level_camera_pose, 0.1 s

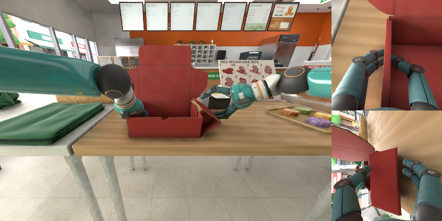R 170 148 415, -74 48 48, 54 84 -1, 72, tips 0 -45 146, 12 44 147, -12 44 147. L -122 197 414, -4 70 71, 100 5 1, 5, tips 0 13 145, 12 -9 146, -12 -8 147. Base. Head 0 22. Camera 227, 0 38 93, 100 0 0
R542537354426548548554584499072t500500500i500500500m500500500 L469549354496570571600505501005t500500500i500500500m500500500 B500500500 E500500

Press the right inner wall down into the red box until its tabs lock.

R536536354429552548559581499073t500501500 L469550353496570572600505501000t500489495i500508497m500510496 E500501
